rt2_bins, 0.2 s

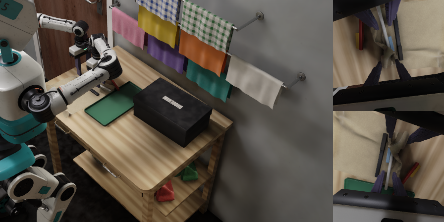R 496 -35 41, 0 0 -100, 99 13 0, 29. L 499 97 38, 0 0 -100, -100 1 0, 50. Base. Camera -542 -1353 1480, 55 46 -70, 69 -72 7

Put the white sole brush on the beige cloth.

0 128 128 120 128 128 128 198 128 128 120 128 128 128 155 128 128 128
